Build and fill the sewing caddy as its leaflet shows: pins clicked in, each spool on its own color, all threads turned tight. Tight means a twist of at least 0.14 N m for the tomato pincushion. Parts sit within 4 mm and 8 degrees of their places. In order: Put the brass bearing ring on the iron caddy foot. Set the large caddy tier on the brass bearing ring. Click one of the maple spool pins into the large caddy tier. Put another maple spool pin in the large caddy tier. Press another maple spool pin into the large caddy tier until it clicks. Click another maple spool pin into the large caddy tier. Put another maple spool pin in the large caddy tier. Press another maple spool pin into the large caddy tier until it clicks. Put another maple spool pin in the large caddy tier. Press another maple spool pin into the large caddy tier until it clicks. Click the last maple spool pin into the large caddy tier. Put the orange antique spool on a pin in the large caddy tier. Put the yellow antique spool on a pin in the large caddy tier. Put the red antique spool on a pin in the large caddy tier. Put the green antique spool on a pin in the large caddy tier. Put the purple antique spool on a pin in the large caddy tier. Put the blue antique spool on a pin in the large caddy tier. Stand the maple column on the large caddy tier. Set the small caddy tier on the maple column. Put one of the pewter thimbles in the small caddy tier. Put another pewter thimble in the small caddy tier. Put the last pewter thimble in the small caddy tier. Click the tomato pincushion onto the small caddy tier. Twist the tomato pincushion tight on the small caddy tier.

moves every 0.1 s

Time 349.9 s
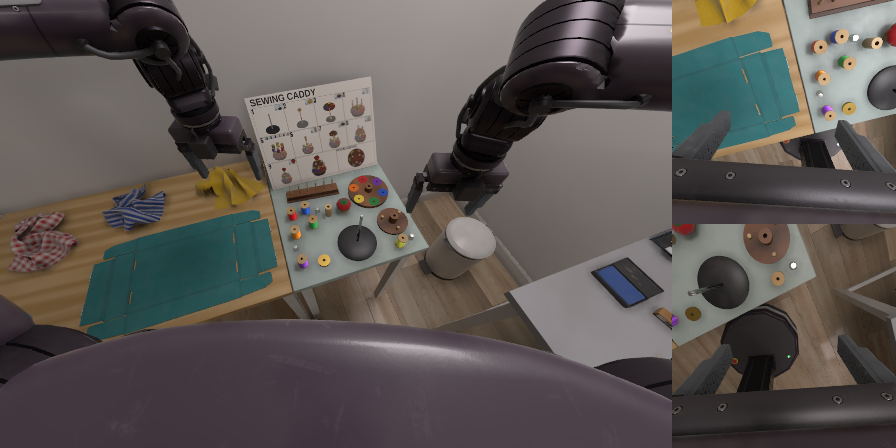C558 R551595316500600500600500494110e608511270 L442592338500600500600500495110e394509282

R500499499 L500499499
R500497499 L500497499
R500491499e499491502 L500491499e502491502
R500483499e499483502 L500483498e501483502
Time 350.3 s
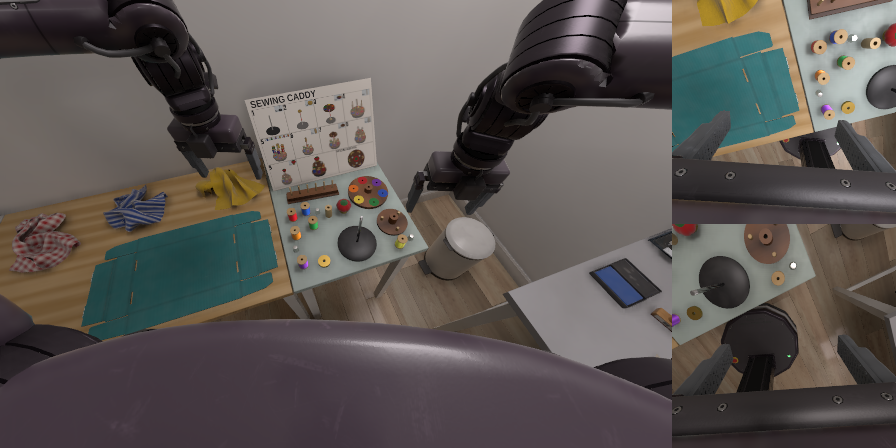C558 R551595316500600500600500494110e608512270 L442592338500600500600500495110e394510282

R500477498e499479501 L500477498e502479502
R500475498e499479500 L500475498e502479501
R500476499e499479501 L500476499e502479502
R500479499e499479502 L501478499e502479503
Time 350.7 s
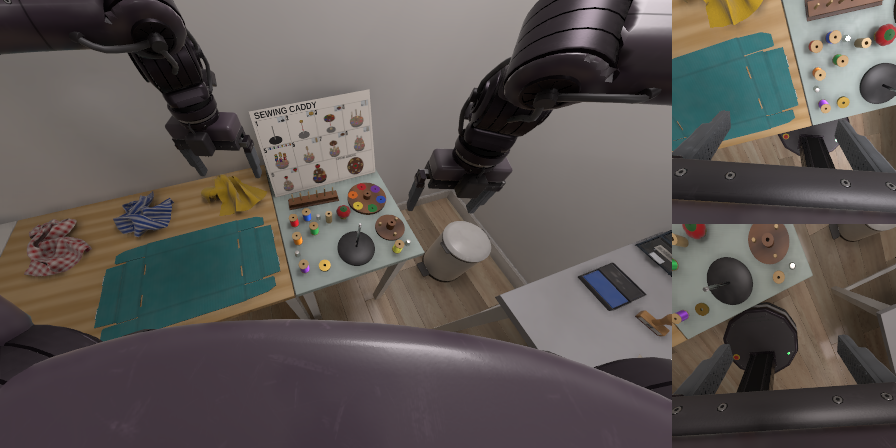C558 R551593316500600500600500494110e608512270 L442591338500600500600500495110e394510282

R500480499e499480502 L500480499e502479503
R500480499e499480502 L500480499e502480502
R500482499e499481502 L500482499e502481503
R500489499e499484503 L500488499e501485504
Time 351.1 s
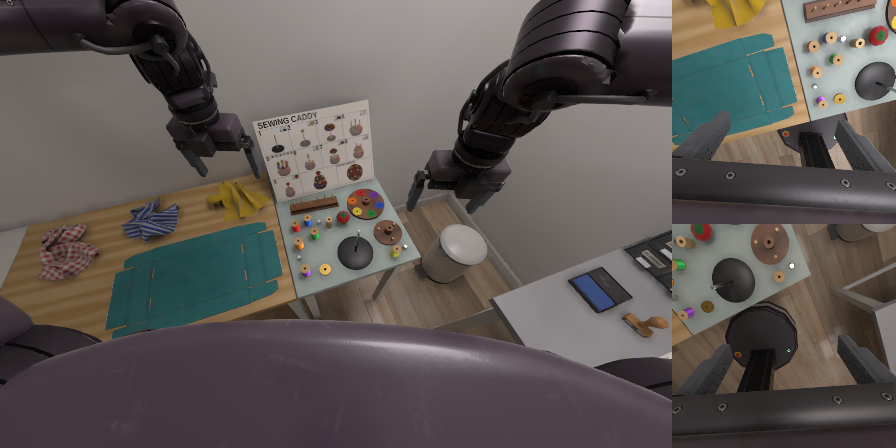C558 R551594316500600500600500494110e608512270 L442591338500600500600500495110e394509282

hold
hold
R500499499
hold
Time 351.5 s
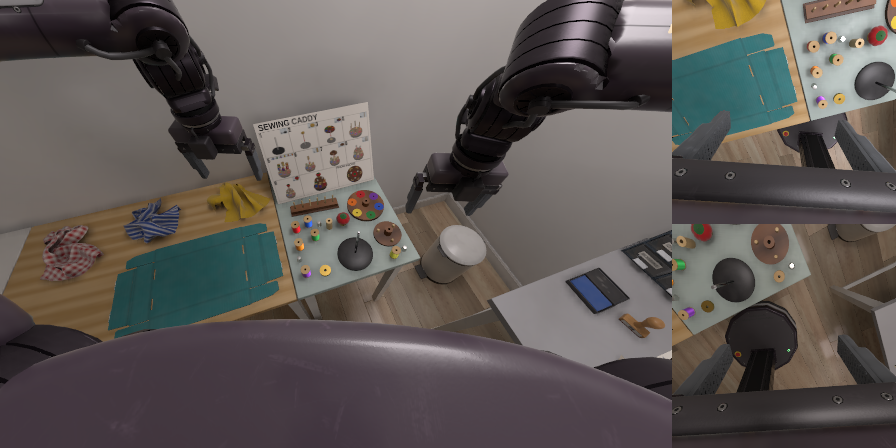C558 R551595316500600500600500494110e608511270 L442593338500600500600500495110e394509282

hold
B500502503
B498507514
B496515529
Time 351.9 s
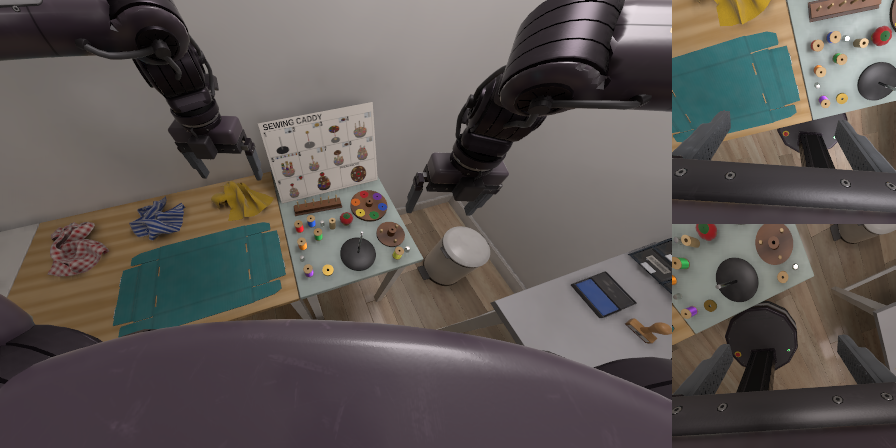C558 R551596316499600500600501494110e608511269 L441592338499600500600501495110e394509283

L496500498 B494523544
B493530556
B491534564
B491536568
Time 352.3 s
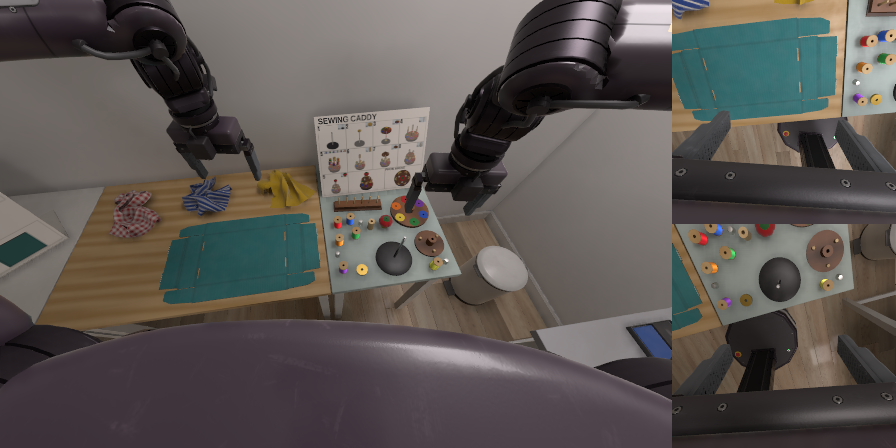C559 R551595316500600499600500494110e611511267 L441593338500600500600500495110e398509284

B491535566
B491532561
B492526552
B495520540
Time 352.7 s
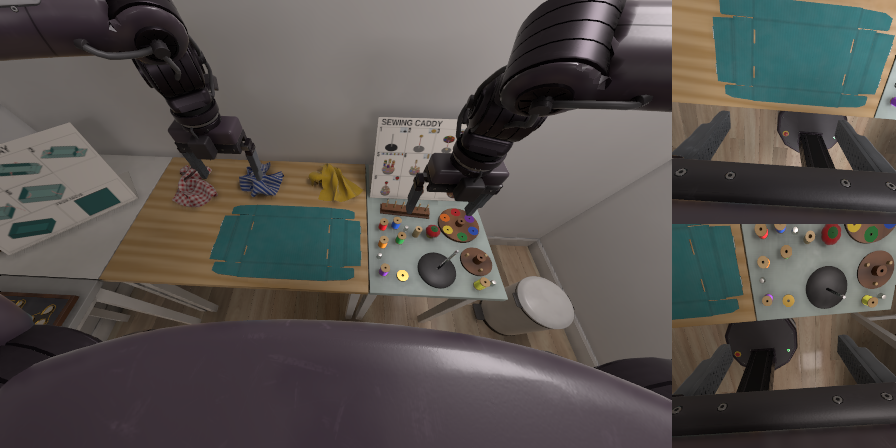C558 R552595316500600500600500494110e612511269 L442593338501600500600499495110e398509284

R504500499 B497512524
B499505509
hold
hold
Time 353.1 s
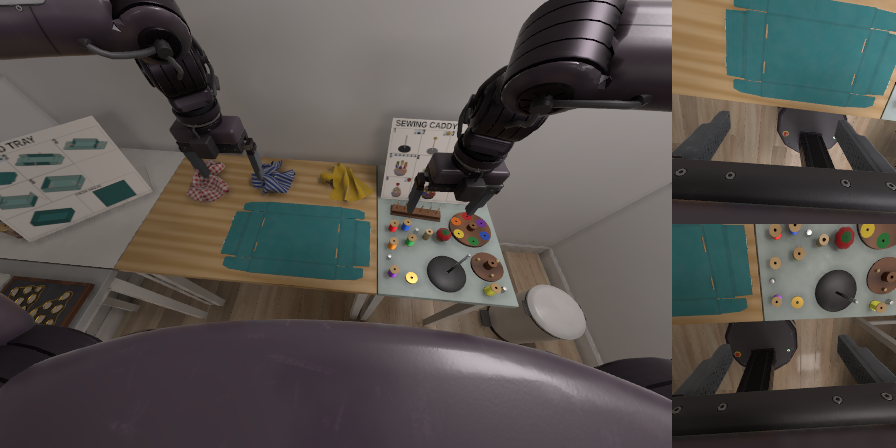C558 R552595316500600500600500494110e608511270 L442592338500600500600500494110e395509282

hold
hold
hold
hold
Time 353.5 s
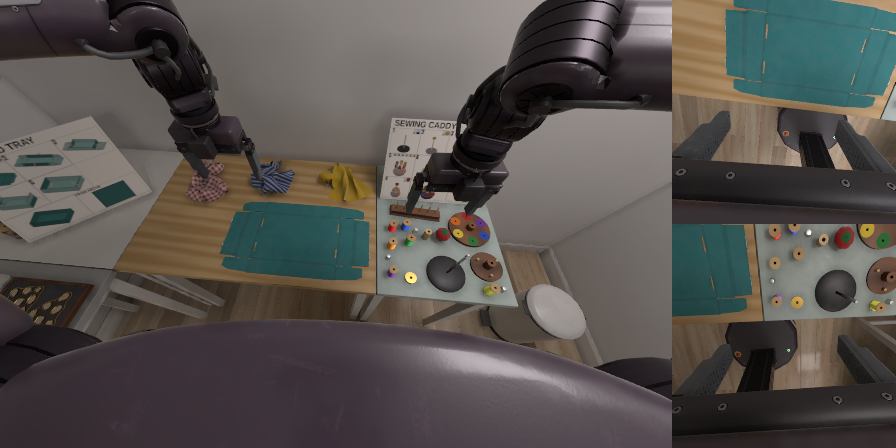C558 R551595316500600500600500494110e608511270 L442592338500600500600500495110e395509282

hold
hold
hold
hold
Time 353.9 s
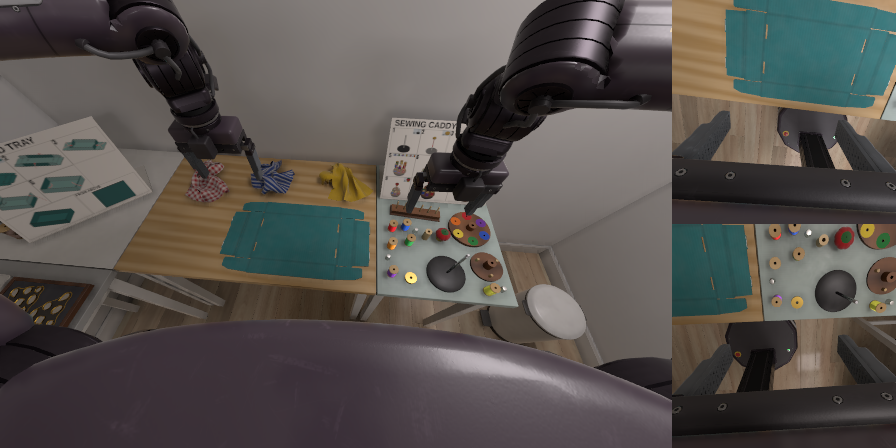C558 R551595316500600500600500494110e608511270 L442592338500600500600500495110e394509282

R499500499
R497500500500499501500
R495501501501498501500
R494502503501498502500
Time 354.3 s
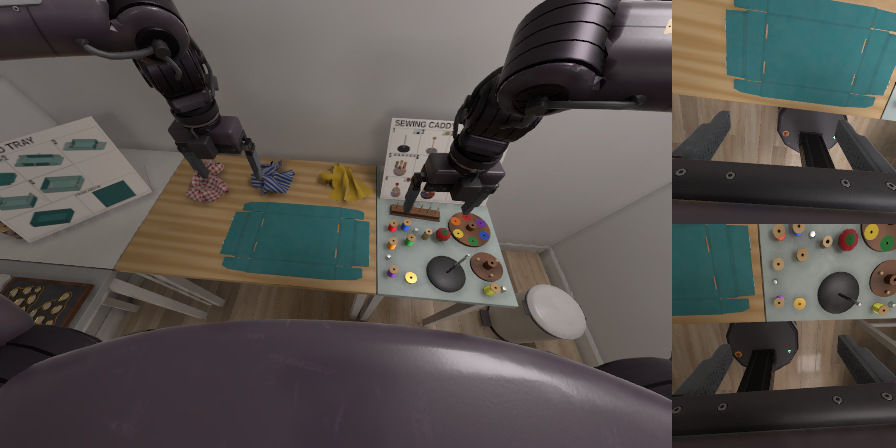C558 R550596317499600500600501496110e608511271 L442592338500600500600500495110e394509282

R492503504501498503500e500508508
R489504505501497503500e500510510
R487506506502496504500e499510510
R485506508502495505500e499511510
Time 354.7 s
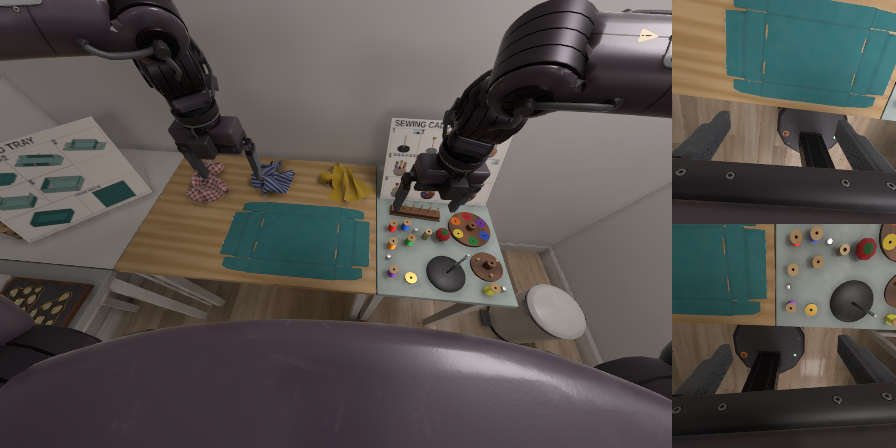C558 R545598320493600502600507501110e608515274 L442593338500600500600500495110e394509282

R483506509502495506500e499513511
R480507509503495506500e499515512
R479508510503496507500e499517512
R478508511504496508500e500518511
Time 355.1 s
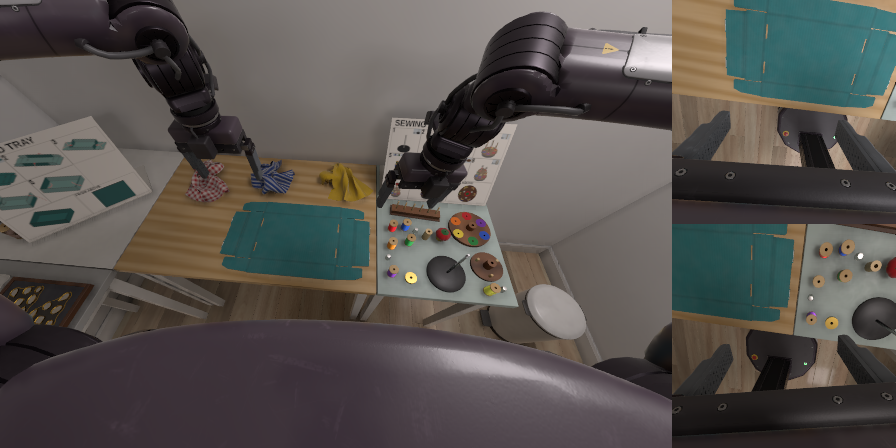C558 R536602325483598505598517509110e608521279 L442592338500600500600500495110e394509282

R476508512504496509500e500520511
R475508513504496509500e499523512
R475508513504496510500e499525511
R474508514505497511500e500525509
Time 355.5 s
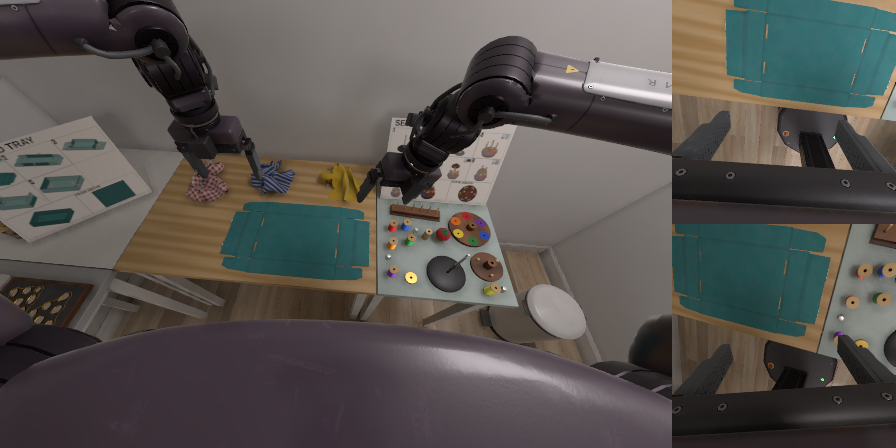C558 R525606331469594509594530516110e608530283 L442592338500600500600500495110e394509282

R475508516505499511500e499528509
R476507517505500511500e499531508
R478507518505501511500e500533506
R480508519505502511500e500532504
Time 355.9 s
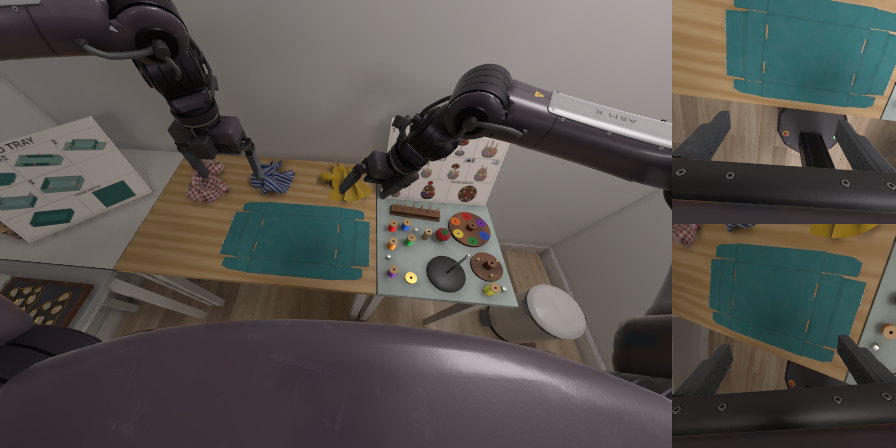C558 R514609340454587516588544518110e608544286 L442592338500600500600500495110e394509282

R484509520506504511500e499534502
R488509521506506510500e499537499
R492511523505507510500e500533496
R497515523504508510500e499535494
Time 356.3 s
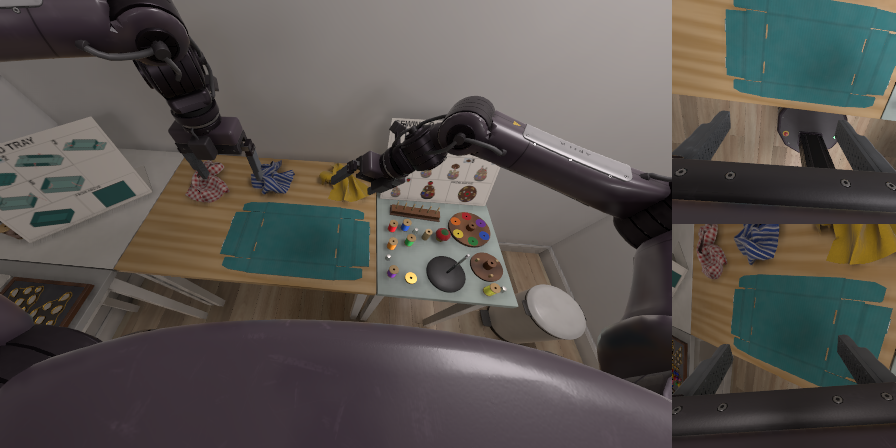C558 R509615350443577527582555515110e608559286 L442593338500600500600500495110e394509282

R503516524504511508500e499536491
R507516523506511505500e498536489
R504506518515506498500e496533490
R503492514522502490500e494529491
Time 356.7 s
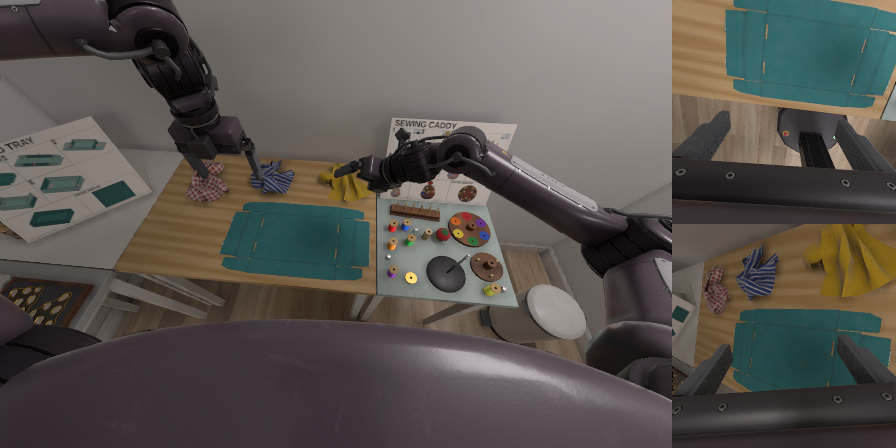C559 R511619360446570546583555514110e607574281 L442592338500600500600500495110e394509281

R505483511524501485500e492528492
R507479508524502482500e490527492
R510476505522503481500e489527492
R515473503520504481500e488526491
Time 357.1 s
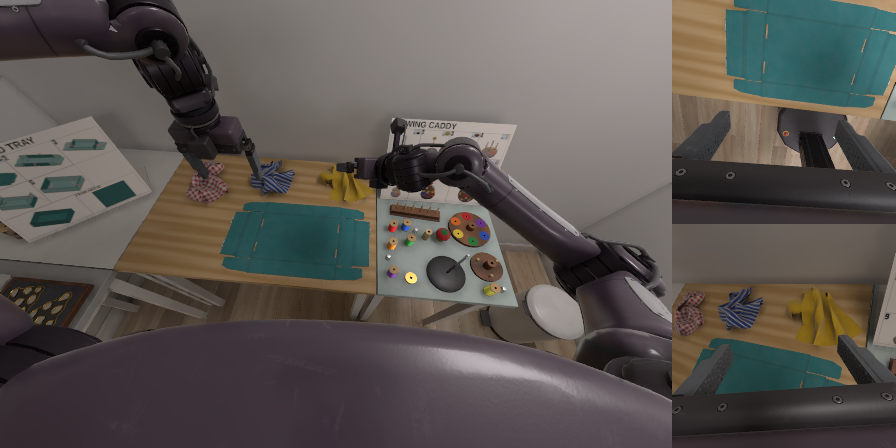C558 R515610364466562571594523525110e604586277 L442593338500600500600500495110e394509282

R521473501517506481500e488526490
R515473500514506486500e485527490
R502474500511504493500e480529488
R497478501508503498500e477530486
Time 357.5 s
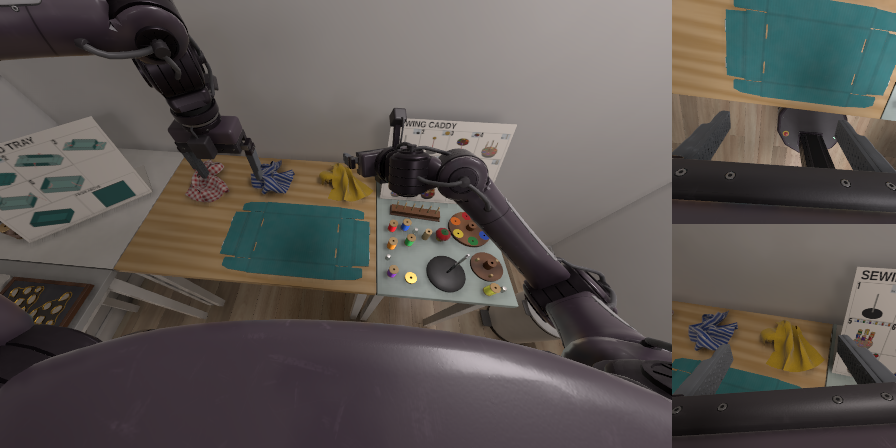C558 R519599364481552583598502521110e597598272 L442592338500600500600500495110e394509282

R502482501506503499500e477528483
R511488500503505498500e477526481
R518494498500506498500e478523480
R524501495498507498500e480520480
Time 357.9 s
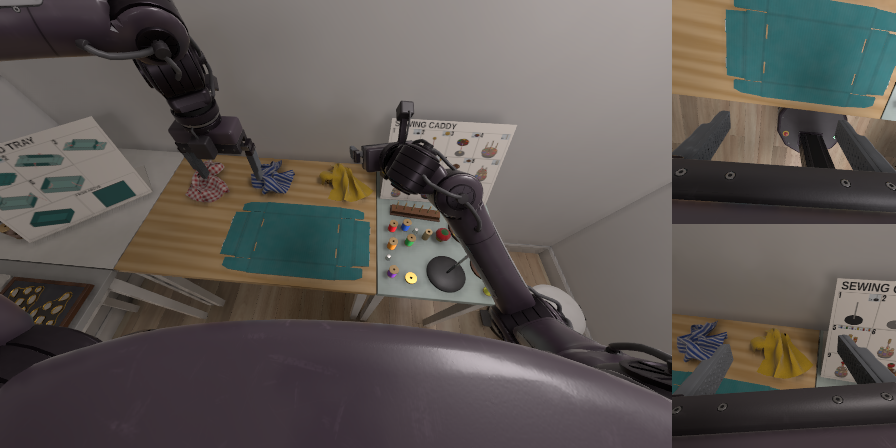C558 R525595364489551586599499513110e586611263 L442593338500600500600500495110e395509282

R528506493496507498500e481518479
R530511491493507498500e480515479
R530516488492507498500e482512479
R530520485491506498500e484511479
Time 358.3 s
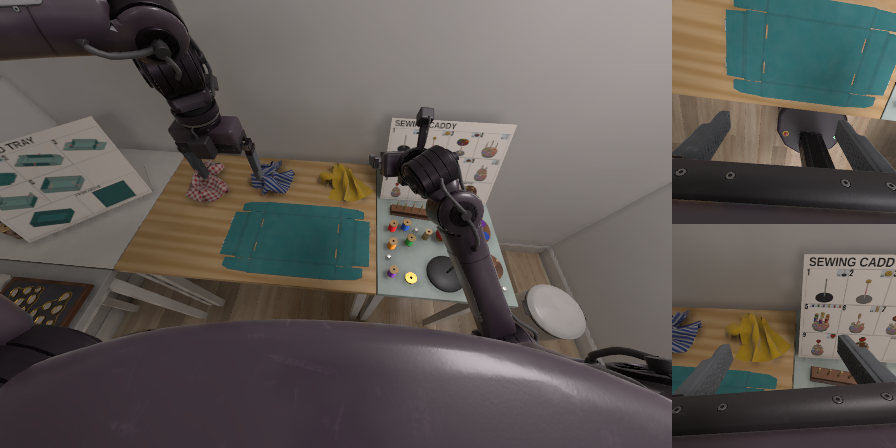C558 R538601360499560580600498503110e576618252 L442592338500600500600500495110e394509282

R529522482490505498500e483509480
R527522481490504499500e484507481
R525523480489503500500e485506481
R522523479489503501500e486504483
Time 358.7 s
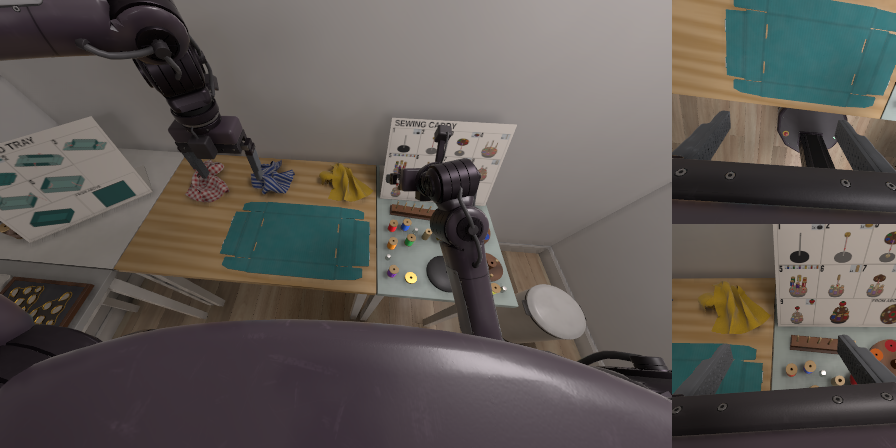C558 R550612352503573569600497498110e568622242 L442592338500600500600500495110e394509282

R518522479491503501500e489503485
R516520480492502500500e491503487
R514518481492501501500e491502489
R512515483493501501500e492500491
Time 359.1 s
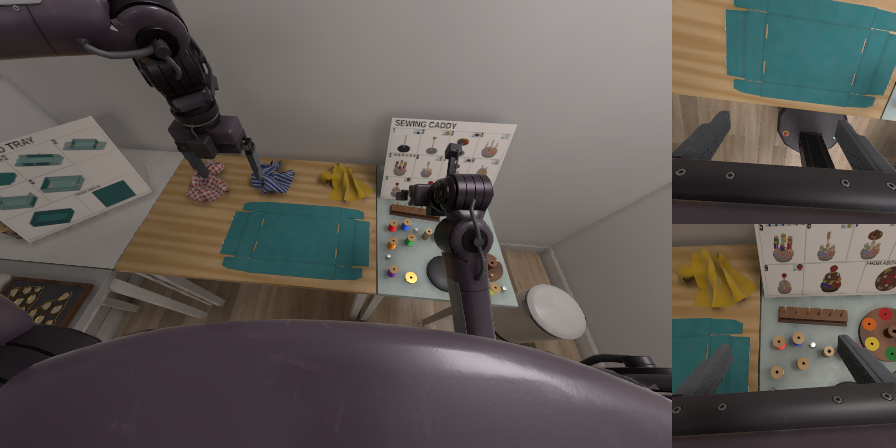C558 R556620343503581559600499496110e563624235 L442592338500600500600500495110e395509282

R509513485494501501500e493500493
R508511487495500501500e495500495
R506507490497500501500e497500497
R503505493498500501500e498500498
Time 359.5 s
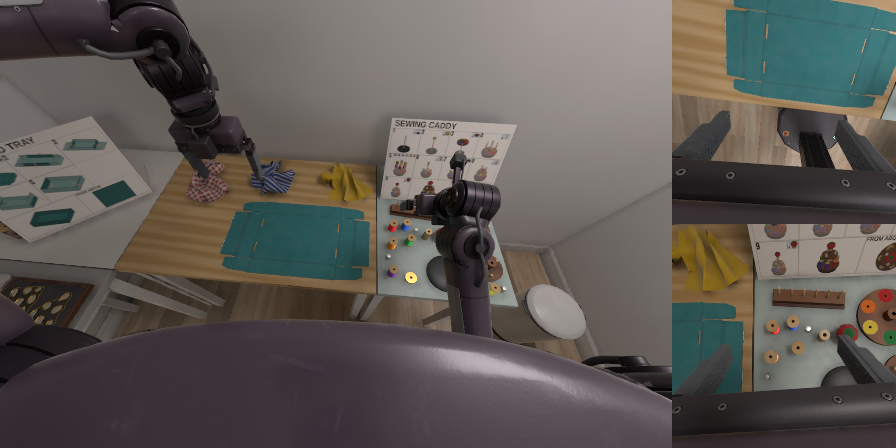C558 R559625338502584554600500495110e560624231 L442593338500600500600500495110e395509282

R502502496e499500500
R501500498e500500502
Re501500502
hold
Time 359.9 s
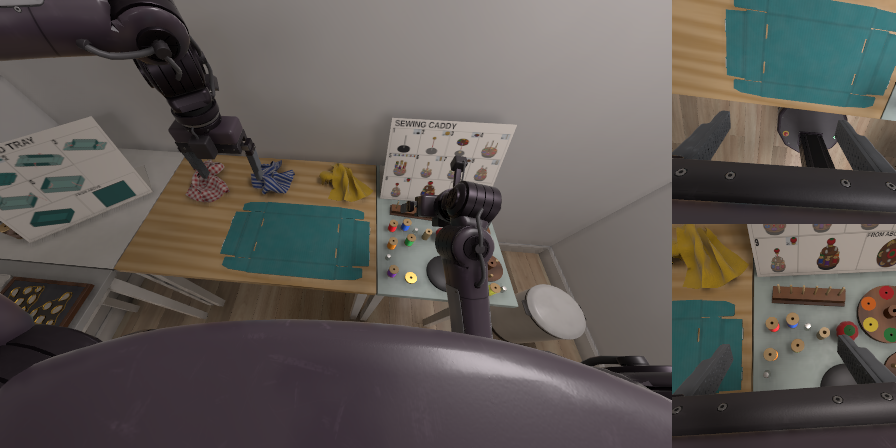C558 R559625338502585553600500496110e560624231 L442593338500600500600500495110e395509282

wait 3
R501499498
hold
hold
R500499499
hold
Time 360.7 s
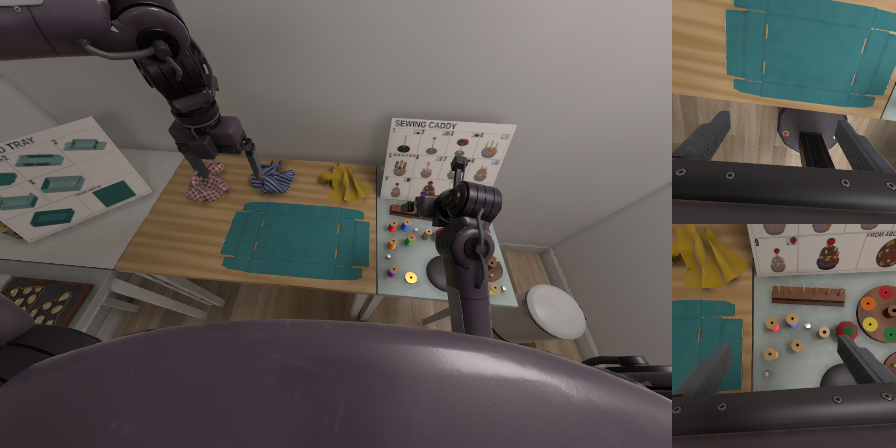C558 R559625338502585553600500496110e560624231 L442593338500600500600500495110e395509282

R500499499500500500460e500501502
R501499497500501500460e500501500
R501500494500501500460
R502510487500501500500
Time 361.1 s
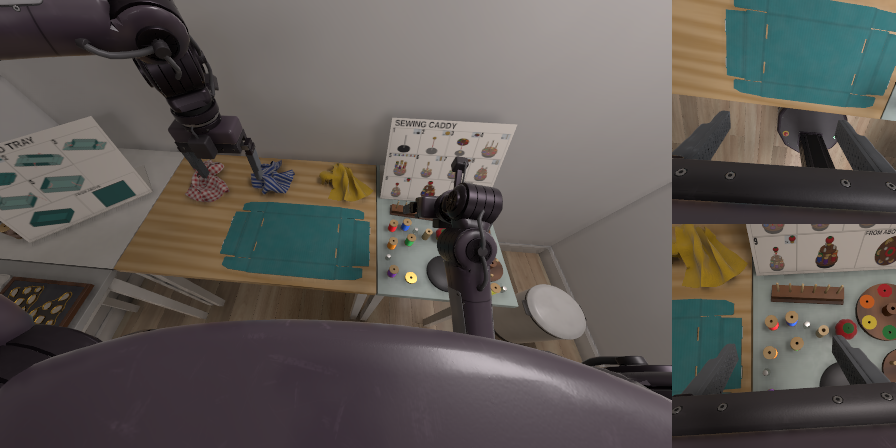C558 R560625336503585553600500495092e560624230 L442592338500600500600500495110e395509282

R502523480501503500460
R502533475502506500466
R503539473503507499500
R503541473503508499500
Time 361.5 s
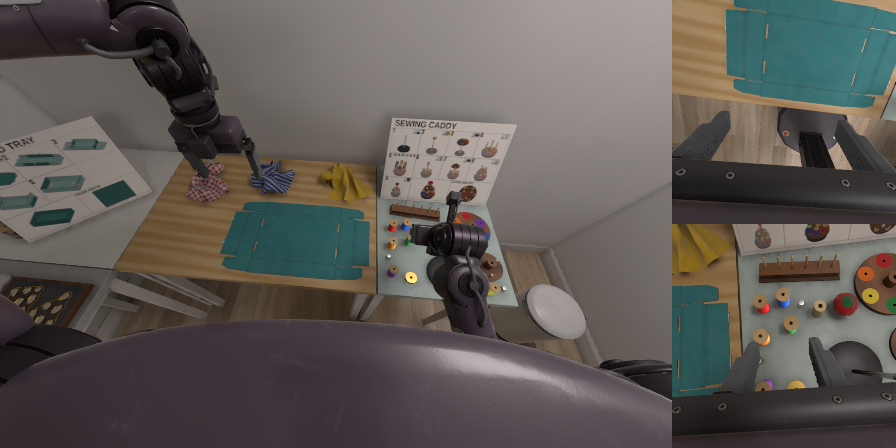C558 R560641326508583555599499486051e565620212 L442592338500600500600500495110e395509282

R503541474502508500500
R503542475502508500500e513484473
R502542475503507499500e506486477
R501539477502506499500e501490481
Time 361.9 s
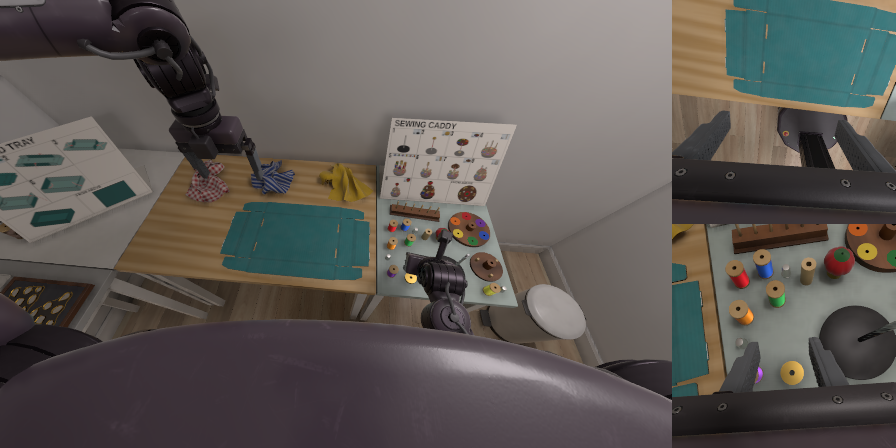C558 R561660315516581557597499474051e572612198 L442593338500600500600500495110e395509282

R501534481502505500500
R501526487501503500500
R501517493
R501508497
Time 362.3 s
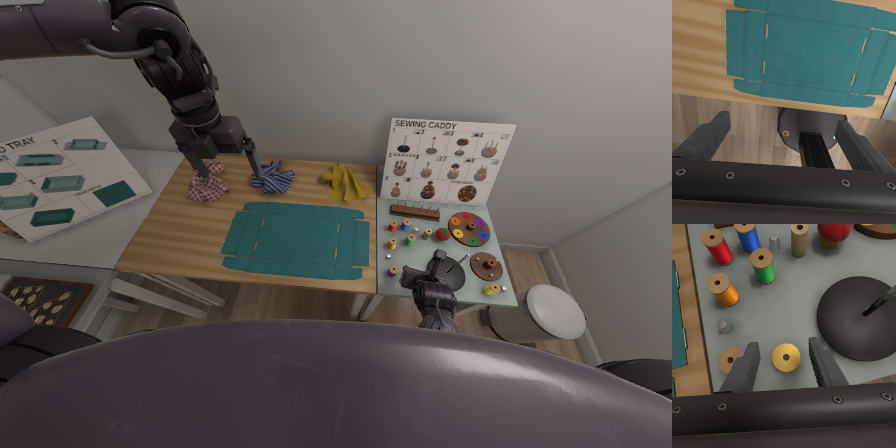C558 R562670310518580557596500471051e571610194 L442592339500600500600500495110e395509283

R500502499
hold
hold
R501506500
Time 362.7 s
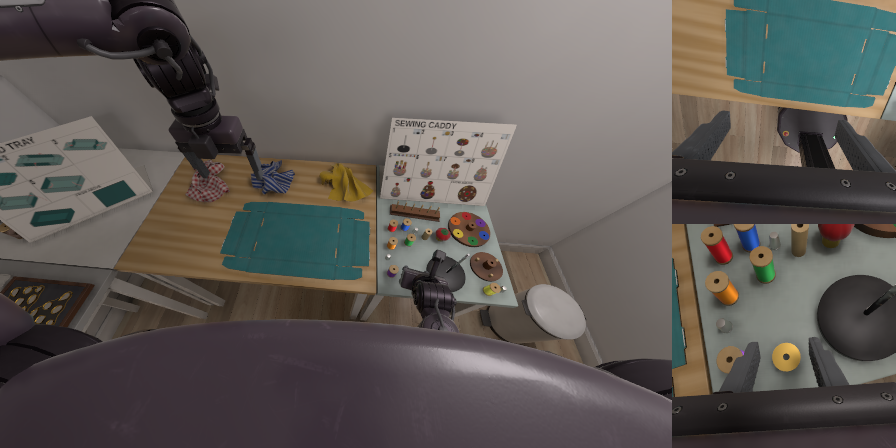C558 R561670310518580557596500471051e571610194 L442593339500600500600500495110e395509283

R501514501
R501522500
R501525499500501500460
R501519499500501500460
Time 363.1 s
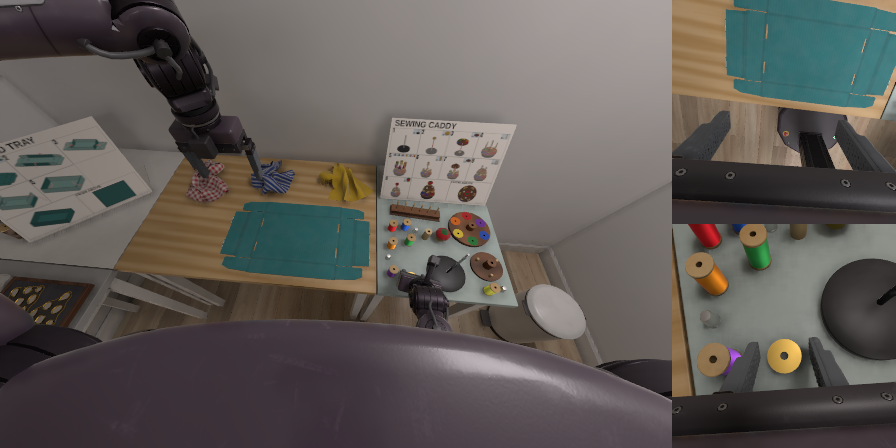C558 R562680311518580557595499470051e570612195 L442592339500600500600500495110e395509283

R500510499500500500460
R500504499
hold
R500499499501500500461
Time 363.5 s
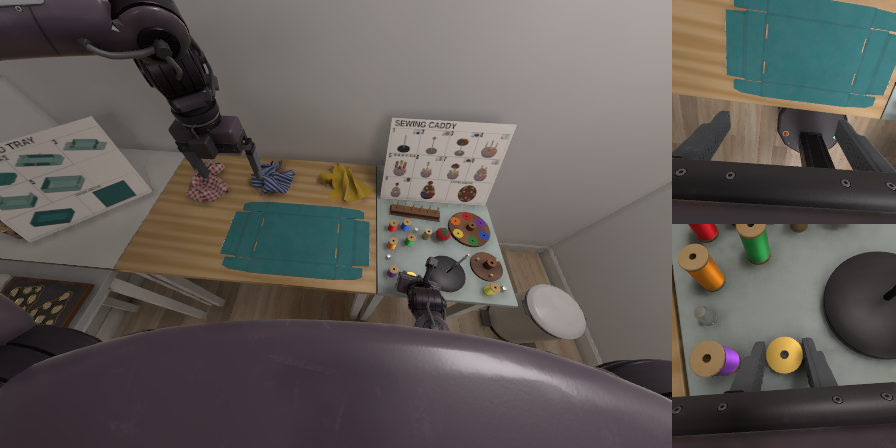C558 R562682311518580557595500470037e569612196 L442592339500600500600500495110e395509283

hold
hold
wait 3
R501497499 L500497499
R501492499e502493502 L500491499e501492501
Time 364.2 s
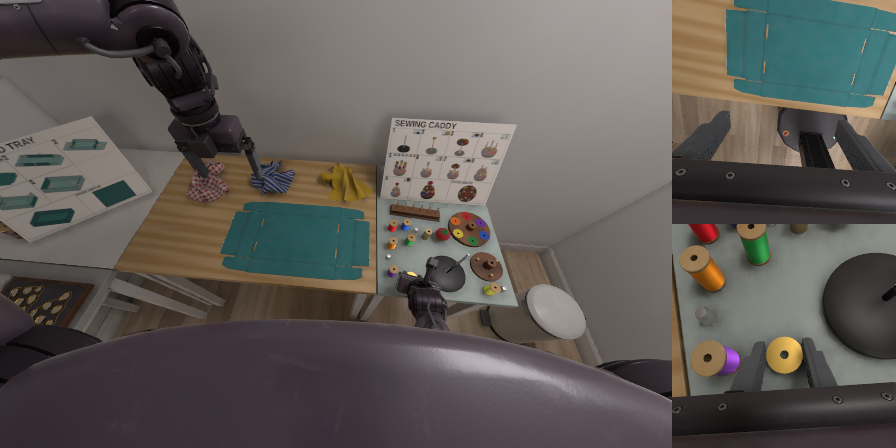C558 R562681311518580557595500470037e569612195 L442592339500600500600500495110e395509282

R500484499e502484502 L501483499e501484501
R500477499e500480501 L501477498e501479501
R500474499e500480500 L500475498e501479500
R500476499e500481501 L500477499e501479501
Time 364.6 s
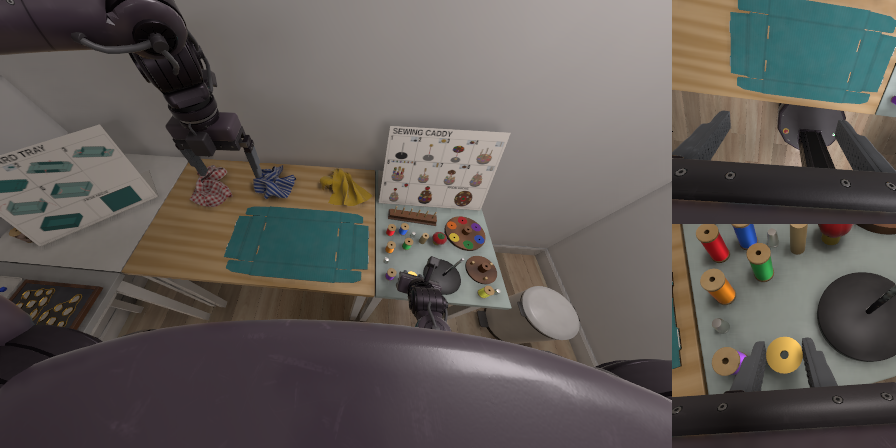C558 R562680311518580557595500470037e570613195 L442591339500600500600500495110e395510282

R500479499e500481501 L501479499e501480501
R500481499e499481501 L501481499e501481502
R500480499e500481501 L501480499e501480501
R501482499e500481502 L500482499e501481501
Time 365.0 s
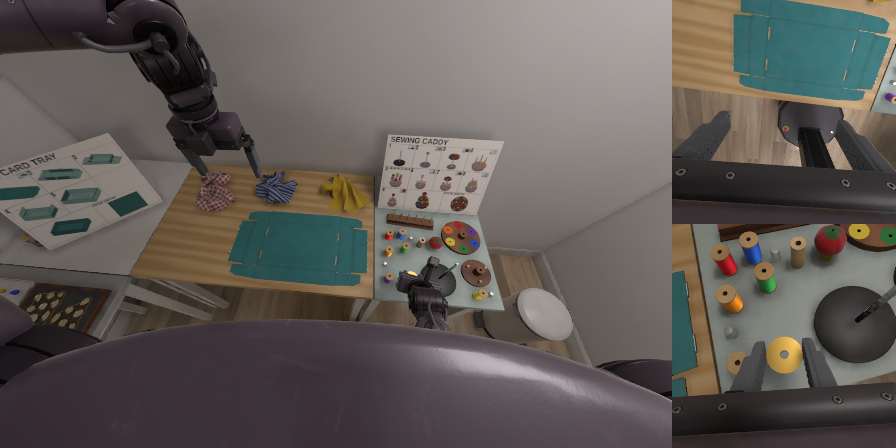C558 R562680311518580557595500470037e570613195 L442591339500600500600500495110e395509282

R501489499e499484503 L500488498e500485503
Le500493502
hold
hold
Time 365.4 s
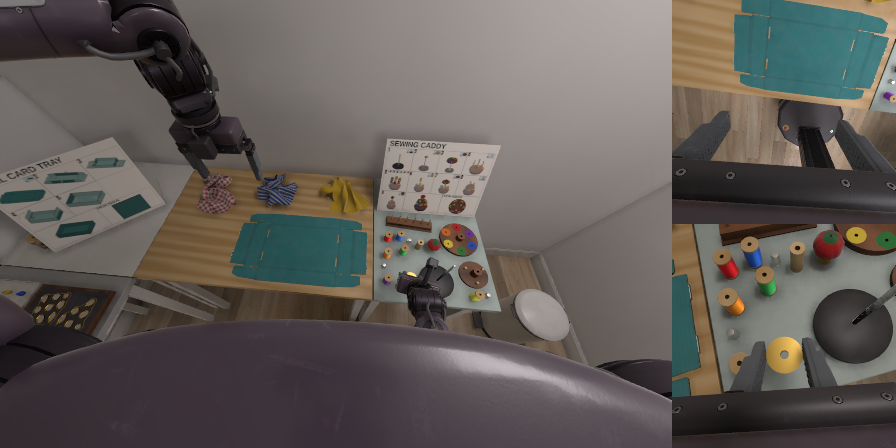C558 R562682311518580557595500470037e570612196 L442593338500600500600500495110e395509282

hold
hold
R501492499
R502484499500499500500
R507473500
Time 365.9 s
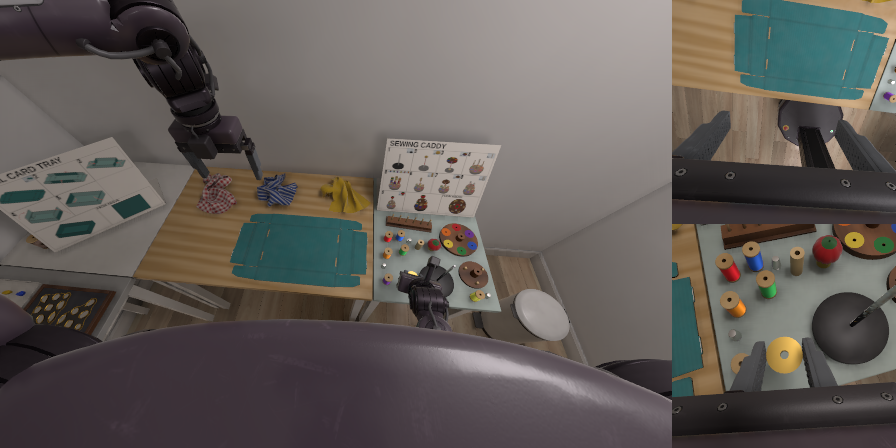C558 R562679311518580557596500471037e570611195 L442592338500600500600500495110e395509282

R514466501500498500500
R524467502500497500500
R531471503500497500500
R538476504500497500500
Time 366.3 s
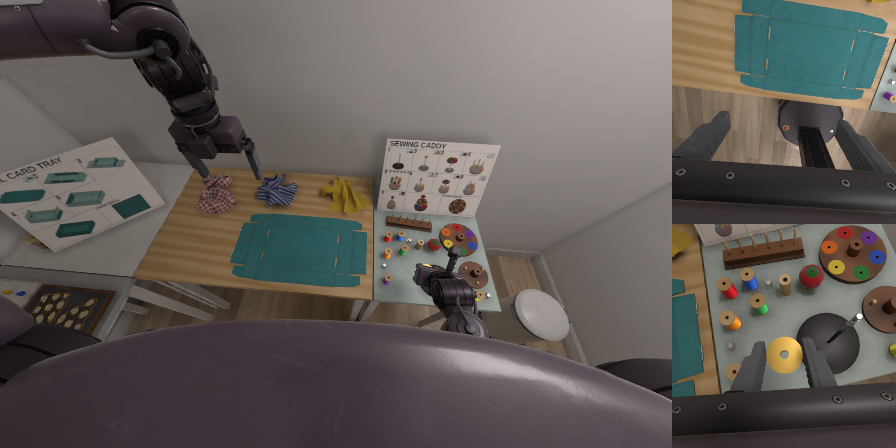C558 R572665312516580558597499474037e574608191 L442592338500600500600500495110e395509282

R541482504
R539489503500498501500
R533495502 L500500499
R521500501500499500500
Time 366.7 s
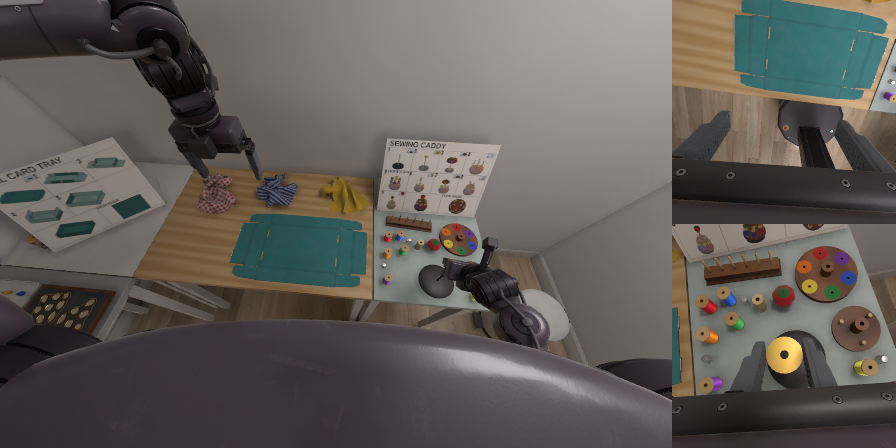C558 R588660313514580558597500477037e571610193 L442593339500600500600500495110e394509282

R511504500
hold
hold
hold
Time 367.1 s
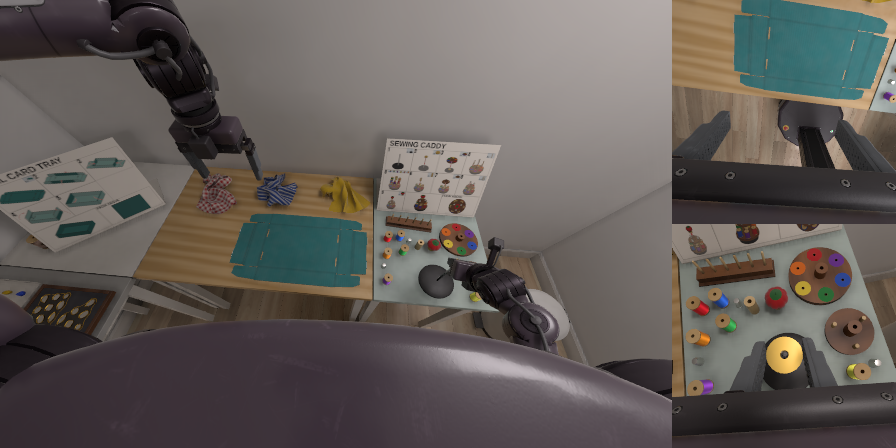C558 R591661314514580558597500477037e571610194 L442593338500600500600500495110e394509282

hold
R500503500501499500500
R501507501
R501507500
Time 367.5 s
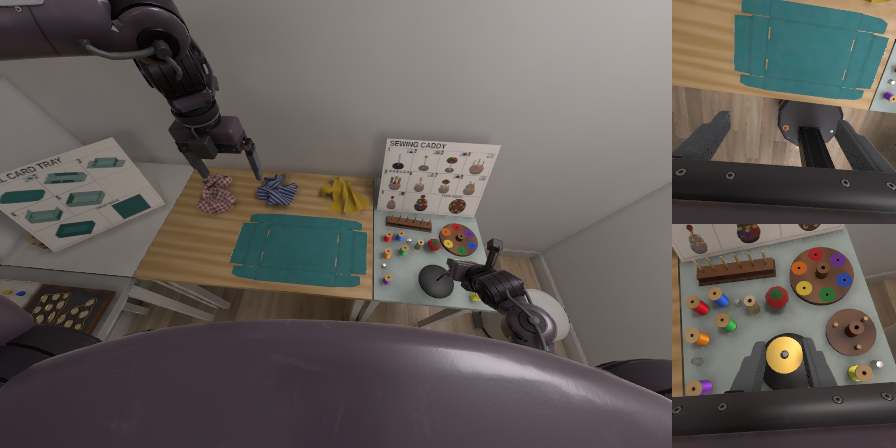C558 R591663314513580559598500478037e572610194 L442593338500600500600500495110e394509282

R500506500
R499506499
R500506499
R500506498
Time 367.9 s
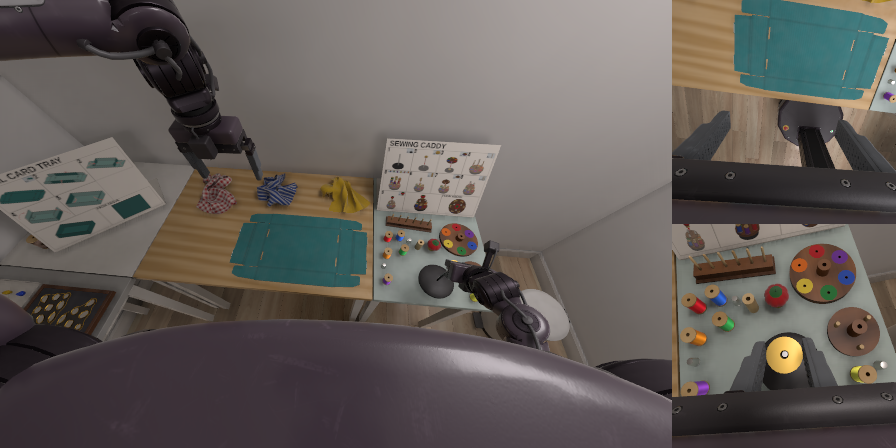C558 R591666314513580559598500478037e572610194 L442593338500600500600500495110e394509282

R500506499
R500504499
hold
hold
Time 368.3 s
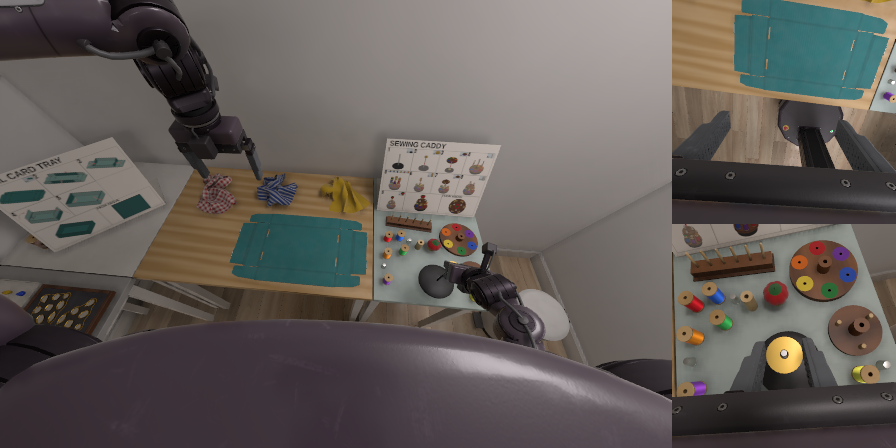C558 R591668314513580559598500478037e572610194 L442593338500600500600500495110e394509282

R500505499
R500514499
R500522499
R499527499
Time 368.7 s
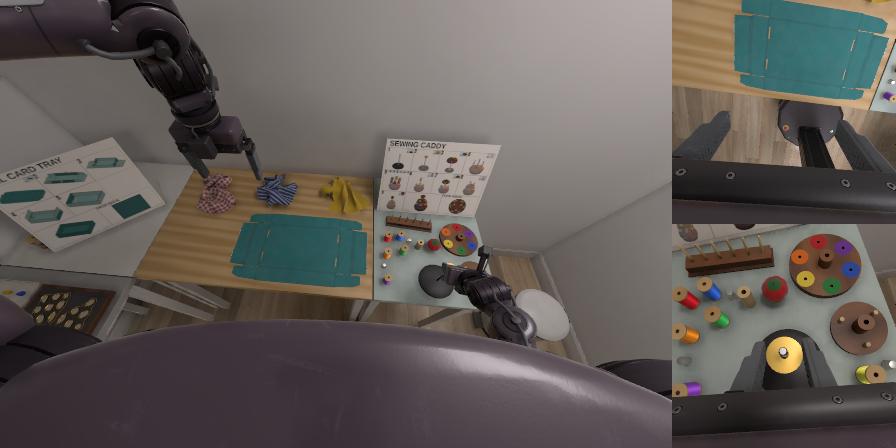C558 R591674314513580559598500478037e572611195 L442593338500600500600500495110e394509282

R500532498
R500535498
R499535499
R499532499
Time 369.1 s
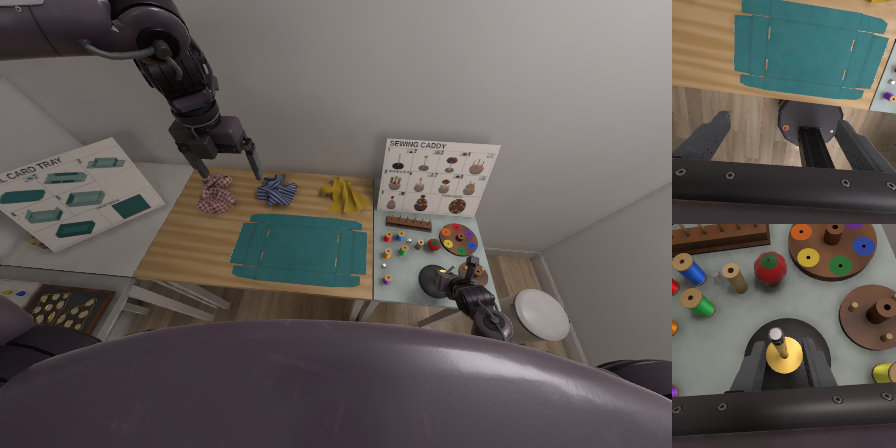C558 R591689314513580559598500478037e571613198 L442593338500600500600500495110e394509282

R500526498
R500519498500500500513
R499512499
R500506498
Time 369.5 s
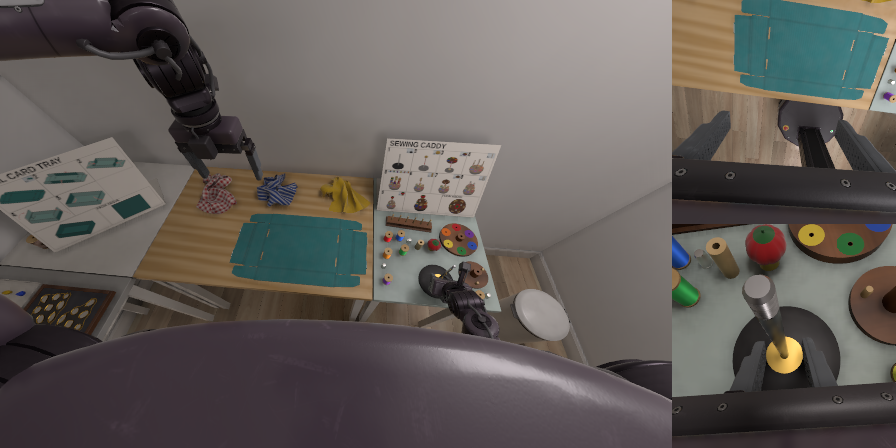C558 R591698314514580559598500478037e571615201 L442593338500600500600500495110e394509282

hold
hold
R500499500
hold
